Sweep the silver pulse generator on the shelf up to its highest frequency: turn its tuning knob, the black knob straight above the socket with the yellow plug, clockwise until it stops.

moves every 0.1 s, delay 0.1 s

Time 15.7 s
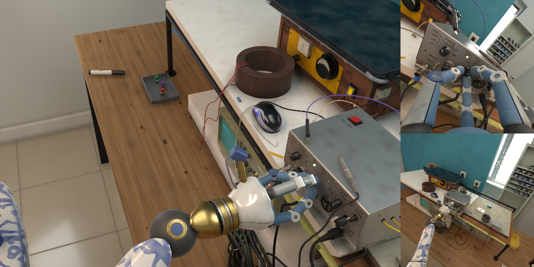C542 R551642378591500540540489409014t500484648i513508647m487507647e435659299

R500500499458499481500i502501500e496470498
R500500499457500480500m498502500
R500500500457500481500
R500500500460500482500
R502500500475500489500m499500500
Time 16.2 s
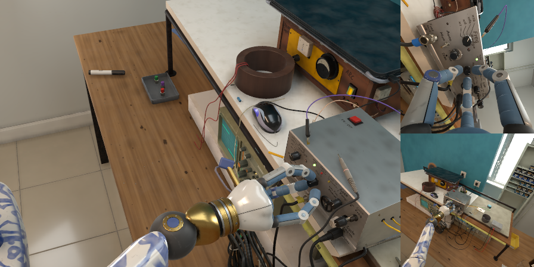C542 R550642378591499541525422443020t500482647i516510647m485509646e433645299

R503500501491500496500
R502500501i500499500
Rt500501500
hold
hold
Rt500506500i495497500m504498500
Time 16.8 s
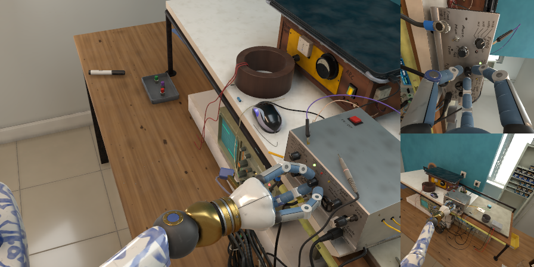C542 R551642378591500540516409462020t500482647i516509647m484509646e433640300

hold
Rt500506500i497499500m504498500
Rt500501499i500500499m504498500
Rm504498500
Rm504498500
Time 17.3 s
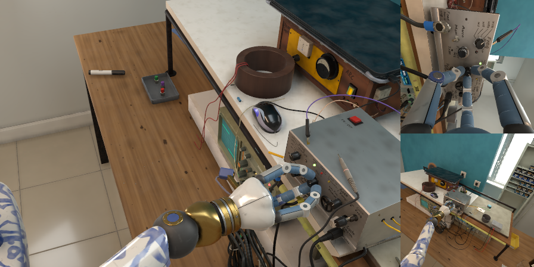C542 R551642378591499540516409462013t500486647i514508647m489506647e433640300

Rm505497500
Rt500506498i493496497m505497497
Rt500510495i487493493m511494492
Rt500511495i486493493m511494492
R500499500509500505500
R499499500526500512500
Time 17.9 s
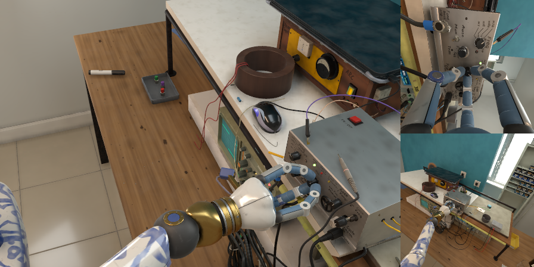C542 R551642378591500540516409462010t500487646i513508646m492505646e433640300

R499499501539500517500i487493493m511493493e504530496
R499498501543500519500i487493493
R499498501543500520500e505534500
R499497501542500519500
R499497501533500514500
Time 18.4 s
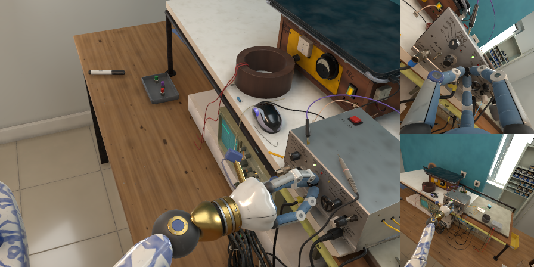C542 R551642378591501541537459417009t500487647i513507646m491505646e434653299

R500497500517501507500i489494494m512494493
Rt500511495i489493494m513493492
hold
Rt500512494i488492493m515492491
R499498500t500506497i494496497m508496496
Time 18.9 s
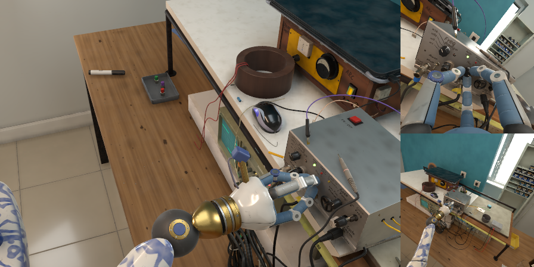C542 R551642378591500540540491409009t500487647i512507646m490505646e435660300

R498498499t500501500i500501500m501500500
Rt500499500i501501500m499501500
R497498499t500499500i502501500m499501500
R498499499492500496500t500498499m499501499
R499500499479499490500t500498499i503501500m499501499
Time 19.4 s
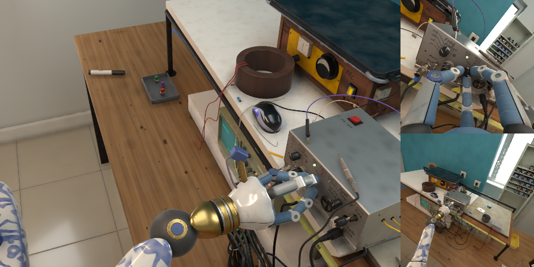C542 R551642378592500540540489409014t500484647i513508646m487507648e435660300

R499500499470499486500t500498499i501501500m499501499
R499501499467500485500
R500501500466500485500m498502500e497476500
R500500500466500485500
R501500500474500488500i501500500
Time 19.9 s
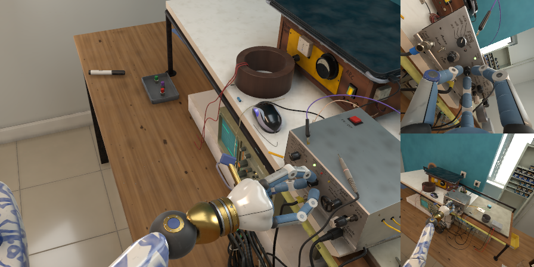C542 R550642378591500541530434432018t500482646i515509646m486508646e433649298

R502499501487500494500
R503499501
hold
R500500500
R500500500
hold
Rt500504500i497498500m504497500
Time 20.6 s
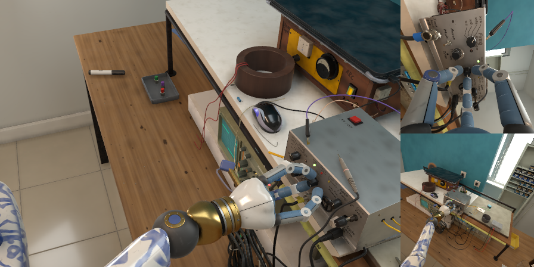C542 R551642378591500541524420445020t500482646i515509646m485509647e433644300

hold
Rt500504500i496498500m505497500
Rt500499500i496498500m505497500
Ri501500500m505498500
Rt500501499i499499499m502499499
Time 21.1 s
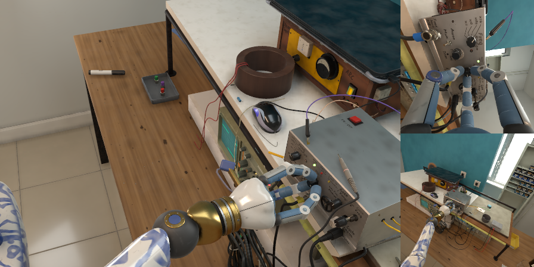C542 R551642378591500540524420445013t500484647i513508647m490505647e433644300

Rt500507498i492495496m507496495
Rt500511496i487493493m512494492
R500499500508500504500
R499499501523500511500
R499499501533500515500t500508496
R499498501536500516500e504529500
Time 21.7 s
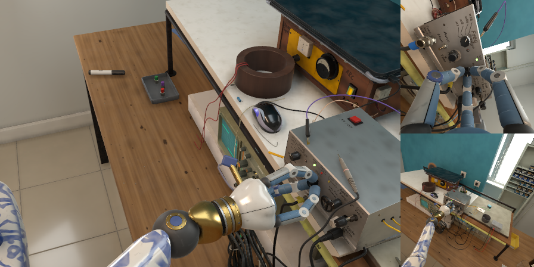C542 R551642378591500541532437429009t500486646i512507646m491505646e434646299

R499498501529500513500m510493494
R499499500515500506500
Rt500509496i487497494m509490493
Rt500510495i485497493m510489492
Rt500511494i483496492m512488491
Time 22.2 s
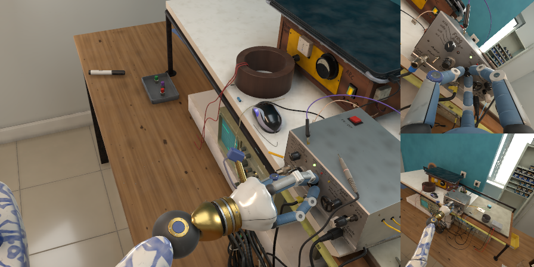C542 R551642378591500541539469413010t500486646i513505646m492507646e435655299

Rt500512494i482495491m513487490
R499498500i482496491
R499497500m512486490
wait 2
R497497500t500507497i493496496m506493496
R495497499t500501500i502498500m500501500
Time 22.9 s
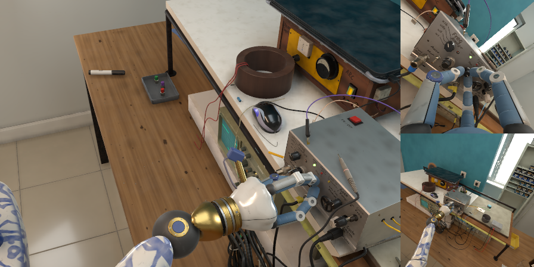C542 R551642378591500541539468413008t500486646i509508646m492506646e435655299

R491498497t500499500i503498501m499501500
R487498495500500501500t500499499i504499500
R483499492499500504500t500498499i504501500m500500499
R479498490497500506500t500494500i506503500m493503500e484477484
R474495487496500508500t500489500i510506500m488506500
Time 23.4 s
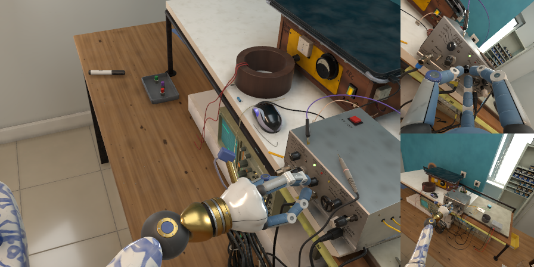C542 R547641377591501541539469413012t500484646i512506646m490508647e431652295

R472492486496500509500t500485500i513509500m484508500
R471490486496500510500t500483500i516510501m483509500
R473490487496500510500t500489500
R478490489496500508500e474457498
R484490492497500506500
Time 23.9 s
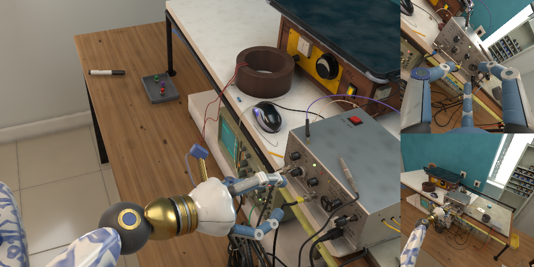C542 R532638370590518540544469416054t500464646i530517647m471518646e418630288

R489492494498500504500
R493495496499500503500m499500500
R497498499
hold
R500499500
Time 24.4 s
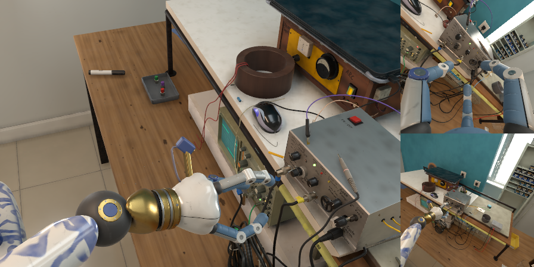C542 R526635367588526539546470416059t500463646i533519647m468519646e410619289

hold
hold
hold
hold
hold
